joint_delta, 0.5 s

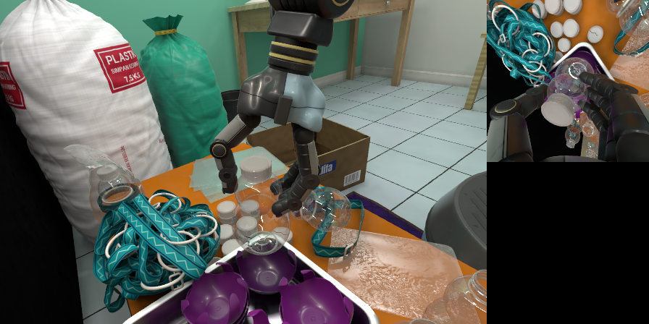R joints -19 59 -2 110 -34 -8 -133, 691 210 214, 27 13 -95, -96 -7 -28, 64, tips 0 -46 175, 30 29 178, 0 42 178, -30 31 178. Torso joints 391. Camera 623 543 451, 23 -84 -49, -97 -20 -11

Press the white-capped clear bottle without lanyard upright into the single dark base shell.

R492543491476501481507485t500520496i500491497m500489498r500488497
